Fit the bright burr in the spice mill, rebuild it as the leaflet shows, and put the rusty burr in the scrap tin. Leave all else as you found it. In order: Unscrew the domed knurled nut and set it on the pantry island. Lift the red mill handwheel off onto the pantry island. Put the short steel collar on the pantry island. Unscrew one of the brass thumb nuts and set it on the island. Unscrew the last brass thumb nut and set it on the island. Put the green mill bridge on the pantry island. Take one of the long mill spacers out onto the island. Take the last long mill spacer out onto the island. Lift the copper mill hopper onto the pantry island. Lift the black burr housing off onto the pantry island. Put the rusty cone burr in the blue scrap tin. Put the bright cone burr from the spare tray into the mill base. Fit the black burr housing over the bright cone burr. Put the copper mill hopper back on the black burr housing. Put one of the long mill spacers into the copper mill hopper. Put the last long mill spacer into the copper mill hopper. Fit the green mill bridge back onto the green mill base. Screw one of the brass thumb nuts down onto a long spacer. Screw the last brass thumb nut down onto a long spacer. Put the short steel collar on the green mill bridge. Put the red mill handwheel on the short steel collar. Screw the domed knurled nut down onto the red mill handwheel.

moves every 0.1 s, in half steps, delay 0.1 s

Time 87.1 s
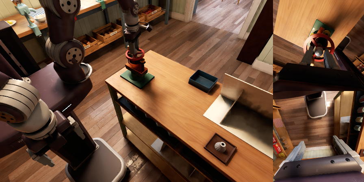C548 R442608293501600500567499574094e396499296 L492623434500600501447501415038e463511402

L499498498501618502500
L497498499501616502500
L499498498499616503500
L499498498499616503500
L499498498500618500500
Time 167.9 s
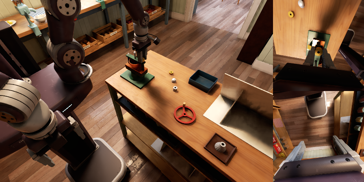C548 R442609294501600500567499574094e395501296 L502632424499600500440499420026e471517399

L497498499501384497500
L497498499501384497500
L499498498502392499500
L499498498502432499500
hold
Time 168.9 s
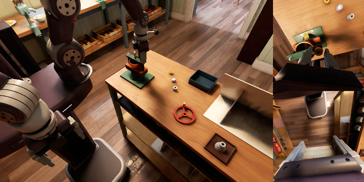C548 R442608293501600500567499574094e395501296 L502631424500600500518500402040e470517399

L499498498500616500500
L497498499503616501500
L497498499501616502500
L499498498500618500500
L499498498500618500500
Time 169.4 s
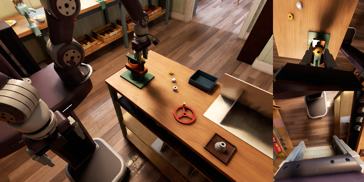C548 R442609293501600500567499574094e395501296 L502631424500600500413500450038e470517399

L497498499501616502500
L497498499501616502500
L499498498501616502500
L499498498501616502500
L499498498499616503500
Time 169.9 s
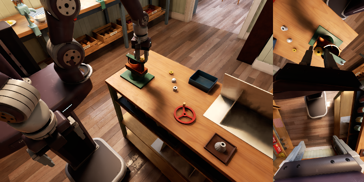C548 R442609293501600500567499574094e395501296 L502631424500600501412500547038e470517399

L497500499499616503500
L497500499500616500500
L499498498500618500500
L499496498501618502500
L497498499501616502500
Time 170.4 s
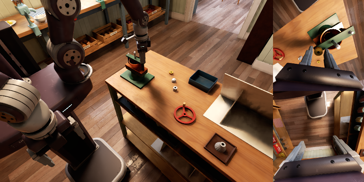C548 R442608293501600500567499574094e395501296 L502631424500600500504500600038e470517399

L497498499500616500500
L499498498500616500500
L499498498501616502500
L499498498501618502500
L497498499500618500500
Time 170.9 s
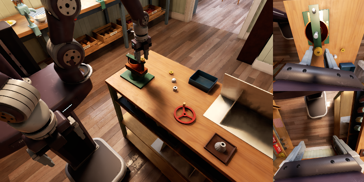C548 R442608293501600500567499574094e395501296 L502631424500600500591500541038e471517399

L497498499500600500462
L497498499502516499500
L499498498502428499500
L499498498499390498500
L499498498499384498500
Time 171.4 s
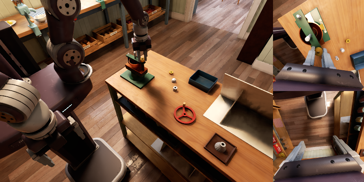C548 R442608294501600500567499574094e395501296 L502631424500600500593500537025e470517399

L499498498500384500500
L499498498499384498500
L499498498501382497500
L499498498501382497500
L500498500501384497500
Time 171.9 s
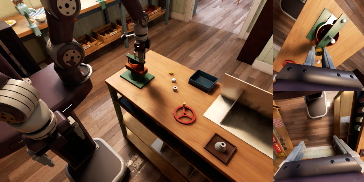C548 R442608293501600500567499574094e395501296 L502631424500600500519500598025e470517399

L500498500499384498500
L500498500501382497500
L500498500501382497500
L500498500501384497500
L500498500501384497500
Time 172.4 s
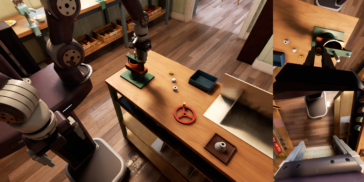C548 R442609293501600500567499574094e395501296 L502631424499600500420499560025e471517399

L500498500501382497500
L498498501501382497500
L498498501501384497500
L498498501501384497500
L498496501502382496500
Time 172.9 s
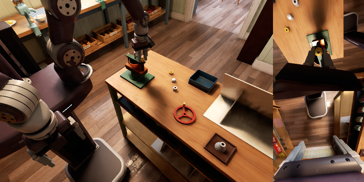C548 R442609293501600500567499574094e395501296 L502631424499600500411499454025e471517399

L497496499502382496500
L497494499501384497500
L497494499500384500500
L497496499500384500500
L497496499500390500500
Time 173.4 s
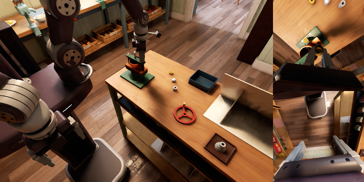C548 R442609293501600500567499574094e395501296 L502631424500600500503500400025e470517399

L497496499500432500500
L499496498500478500500
hold
hold
L499482498
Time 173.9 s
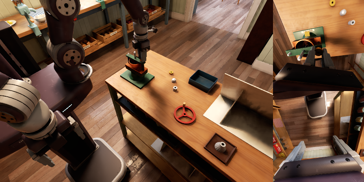C548 R442608293501600500567499574094e395501296 L502630424500600500543500410025e470517398

L502466496
L514466486500510500500
L530476473500524500500
L551504458500538500500
L568532447500548500500
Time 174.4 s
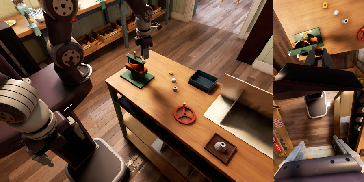C548 R442608293501600500567499574094e395501296 L507624420500600501531501405025e469514395

L576550441500552500500
L576556441499554498500
L574560441499554498500
L572560442499552498500
L572560442499552498500
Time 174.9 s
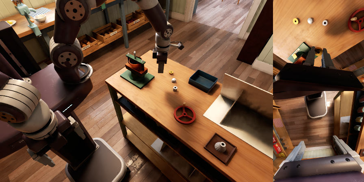C548 R442609293501600500567499574094e395501296 L528639405498600501482501402025e486525390

L572562442499554498500
L571564445498554497500
L570564446498552497500
L565566449499542498500
L558568454501530497500
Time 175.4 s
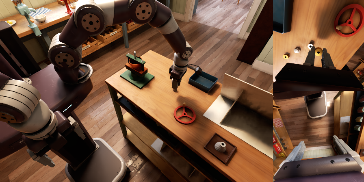C548 R442609293501600500567499574094e395501296 L548657390498600501437499422025e502545382

L539560469499516496500
L518548483
L504534495
L498522501
L497508502500500500500
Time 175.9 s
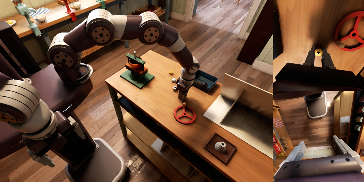C548 R442609293501600500567499574094e395501296 L555671384499600501430500429025e508562378

hold
hold
L497500499500500500515
L498498501
L498484501
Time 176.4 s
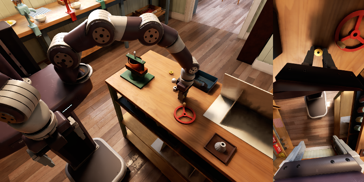C548 R442609293501600500567499574094e395501296 L555671384499600501430500429040e508563378

L492466503
L477446513
L460432530
L444426542
L434430549500500500503
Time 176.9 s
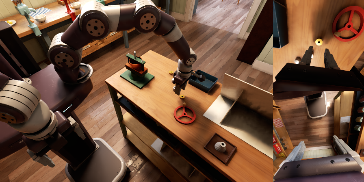C548 R442609293501600500567499574094e395501296 L550659389500600501430500429040e505552380

L429438552
L426442555
L425444557499498503500
L424446559
L421448558
